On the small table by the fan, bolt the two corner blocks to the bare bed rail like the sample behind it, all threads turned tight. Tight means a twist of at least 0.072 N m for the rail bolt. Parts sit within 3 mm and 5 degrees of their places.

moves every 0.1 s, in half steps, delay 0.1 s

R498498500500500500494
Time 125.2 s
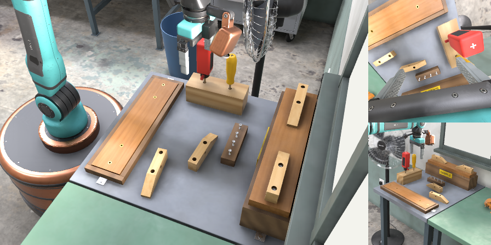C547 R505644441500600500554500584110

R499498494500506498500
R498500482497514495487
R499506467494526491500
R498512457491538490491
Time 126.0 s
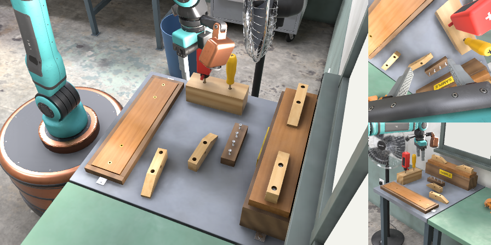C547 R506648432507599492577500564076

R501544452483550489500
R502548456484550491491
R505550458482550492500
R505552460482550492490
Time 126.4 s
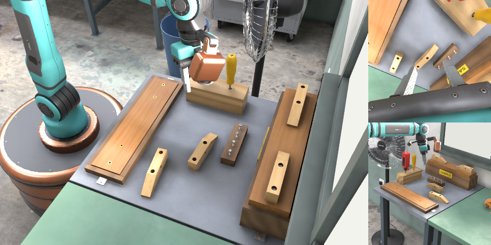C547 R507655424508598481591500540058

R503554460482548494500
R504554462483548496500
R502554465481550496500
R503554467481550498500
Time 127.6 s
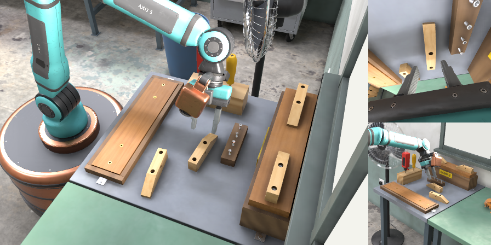C547 R509681410483588455594500465048

R503526495491524504500
R500514498
R498504500498506500500
R498500500
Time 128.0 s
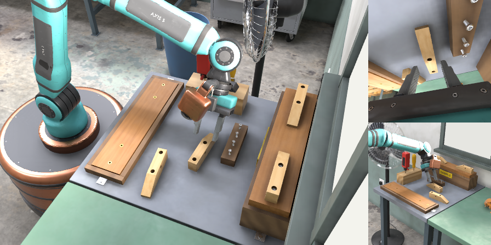C547 R510686409475585454588500453048

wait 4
R496496501
hold
hold
R498496500
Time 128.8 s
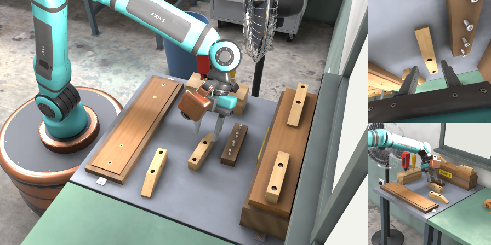C547 R510686409475585454588500452048

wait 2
R498500498
R494514491
R489532480
R485546473
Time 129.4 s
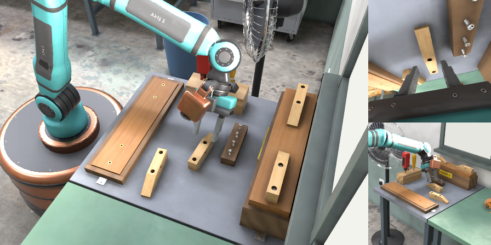C547 R509687408475585454588500452048

R485550471
R488544474
R489536480
R491524488
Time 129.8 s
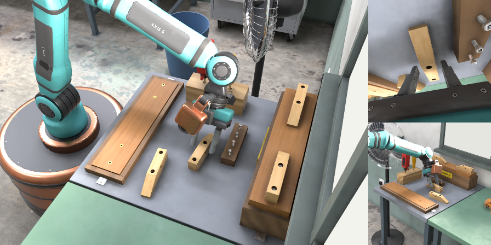C547 R507695404475585454588500452048

hold
hold
hold
hold
R498498500500500500460
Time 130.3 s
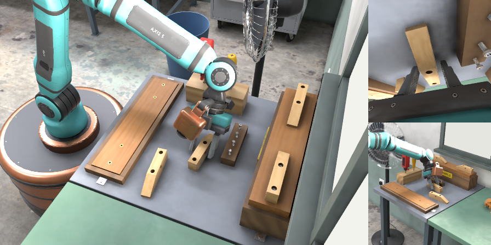C547 R507697403475585454588500452048

R498498500500500500460
R498496500500500500460
R498496500500500500473
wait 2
R498486500
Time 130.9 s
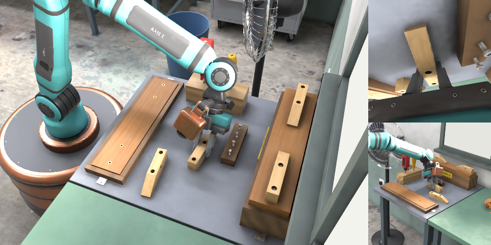C547 R507697403475585454588500452026

R498464500
R484442500
R459424501500498500500
R427428502500496500500
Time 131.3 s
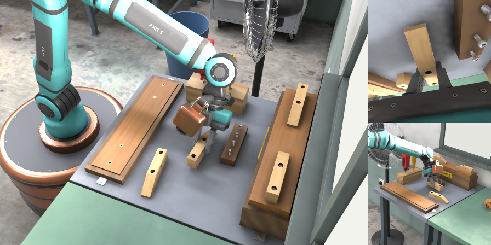C547 R506692403475585454588500452026

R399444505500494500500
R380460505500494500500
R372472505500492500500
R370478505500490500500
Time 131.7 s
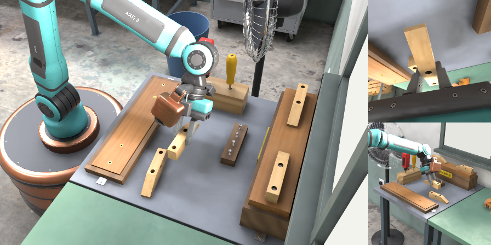C547 R491683403477585453589500455026

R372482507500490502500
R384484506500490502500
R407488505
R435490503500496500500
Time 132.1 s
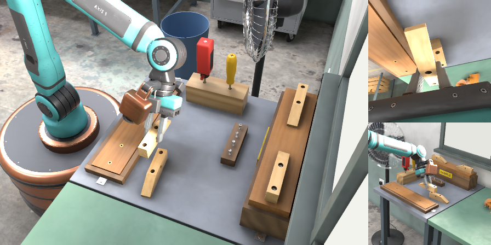C547 R470681404479585452592500460026

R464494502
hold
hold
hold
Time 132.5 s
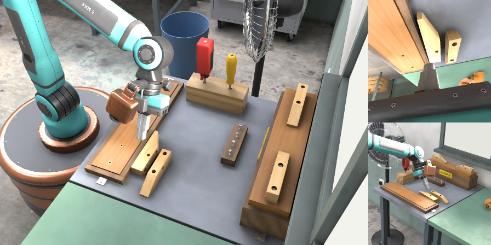C547 R466680404480585452592500461000

hold
hold
R513502487500500500519
R529504473500502500538
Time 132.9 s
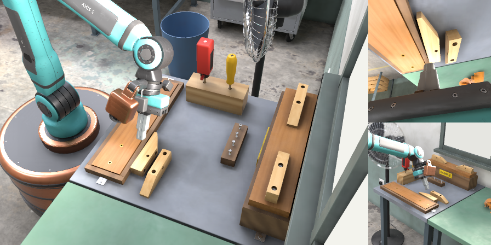C547 R466680404479585452592500461000

R551510453
R563512443502504500500
R561512445
R549510454500504498500
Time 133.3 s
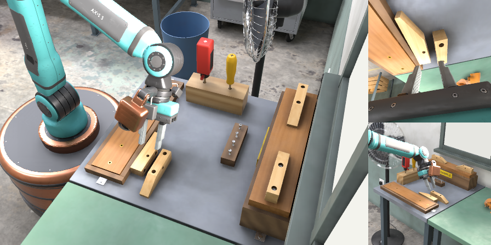C547 R473682397479586453591501460038

R529504473500502498500
R513500487
hold
hold
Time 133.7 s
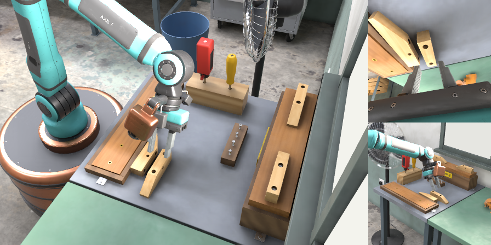C547 R478683393479586453591500458038

hold
R494516491
R490532482
R486546474
R487548472
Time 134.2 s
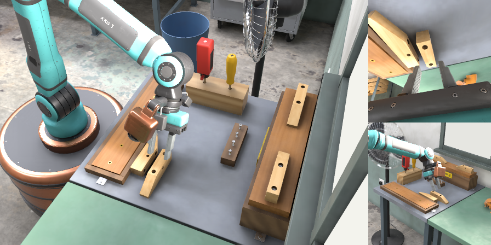C547 R478685392479586453591500459038

R488544476
R489536480
R491524488
hold
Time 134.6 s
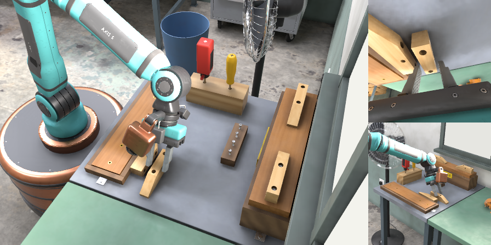C547 R476692387479586453591500459038

R498502498
hold
hold
R498498502500500500462
hold
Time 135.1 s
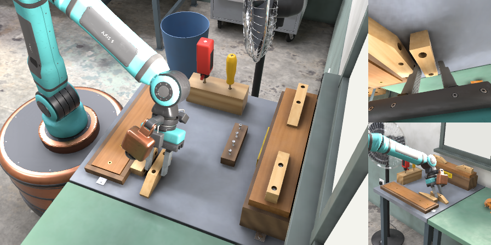C547 R476694386479586453591500459038

hold
hold
R500484502
R499462504
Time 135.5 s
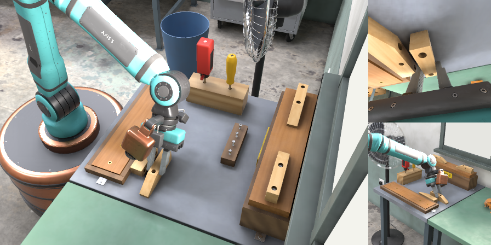C547 R476694386479586453591500459026

R501440524500498500500
R503428557500496500500
R505434591500494500500
R504450618500492500500
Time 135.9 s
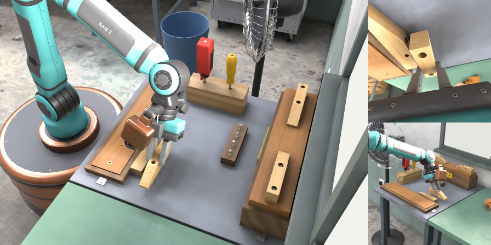C547 R476685393480586453592500460026

R504470633500490500500
R503482639500490500500
R504486641500490500500
R504486641502492500500
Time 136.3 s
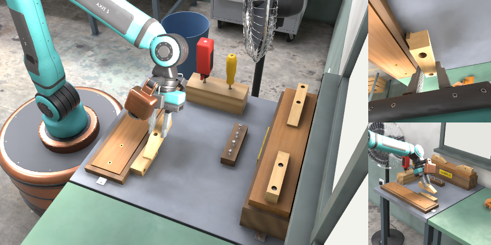C547 R477681411482586452593500464026

R508486642502494500500
R514486640
R524486638
R533488636500502500500
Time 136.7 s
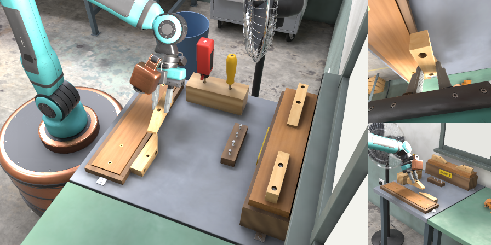C547 R479679435483586451594500467026

R543488632500506500500
R552492630502510500500
R553494613502510500500
R546498592502508500500
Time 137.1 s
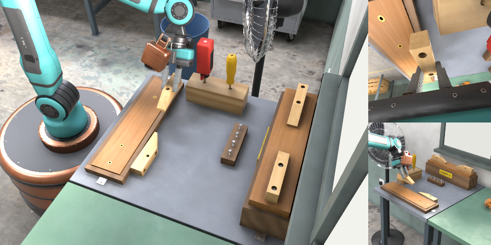C547 R485678453482585451593500464026

R533498562500506500500
R518500535
hold
R501498504
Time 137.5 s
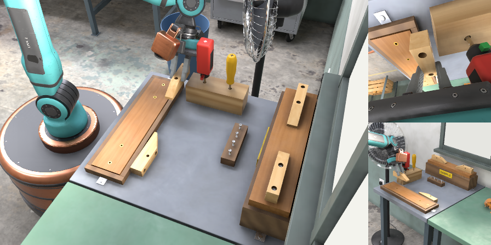C547 R491678463480585452592500461026

R498496502502500500500
hold
R498498500
hold
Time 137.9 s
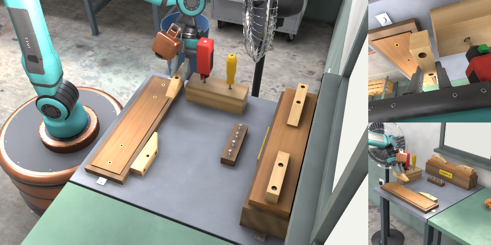C547 R491678463480586453592500461026

R487502499
R469508499
R440516499
R411524498
R403532498
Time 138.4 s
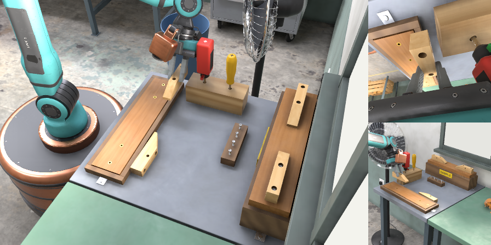C547 R487679463480586453592500461026

R411536498
R436536500
R465534500
R484524502
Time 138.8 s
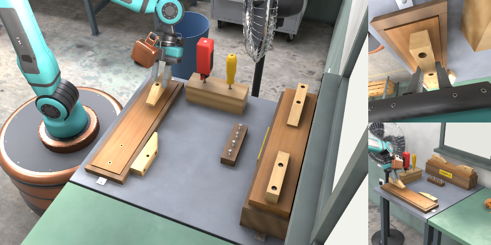C547 R474685463481586453592500461026

R494514501
hold
hold
R498498500
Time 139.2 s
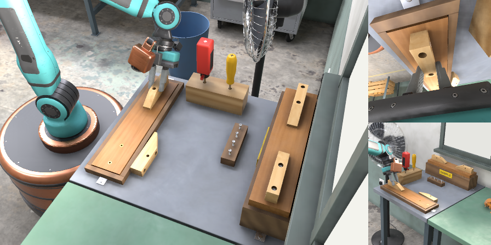C547 R472688463480586453592500461026

hold
hold
R498498500500500500518
hold
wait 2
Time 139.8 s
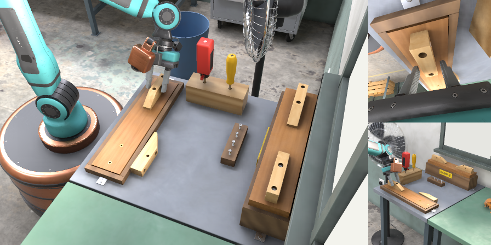C547 R472688463480586453592500461044

R498484502
R502460508
R503438495498500500500
R501428469494500501500
R496442429491500504500
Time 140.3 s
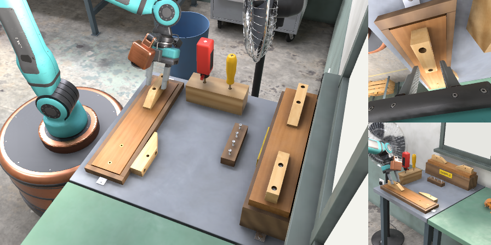C547 R472682463480586452592500461044

R494470395489500505500
R491496371487502505500
R490512359487502505500
R489518355487502505500
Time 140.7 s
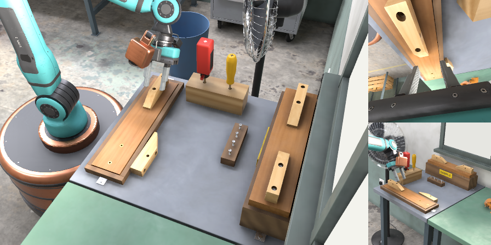C547 R472678447478583448592500461044

R489520353487502505500
R491524354487502505500
R496526357487504505500
R499526371487504505500
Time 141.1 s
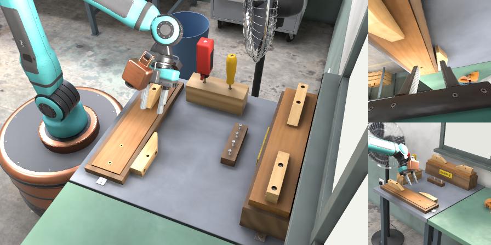C547 R471681425475579443592500460044

R503520395489504505500
R501514426
R501506459494502501500
hold
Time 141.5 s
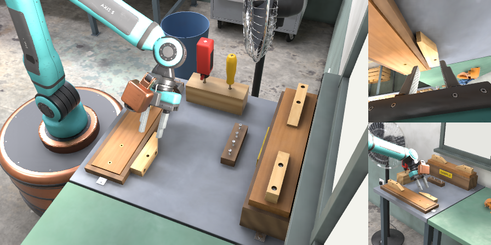C547 R471684410472575440591501458044

hold
hold
hold
R494512491
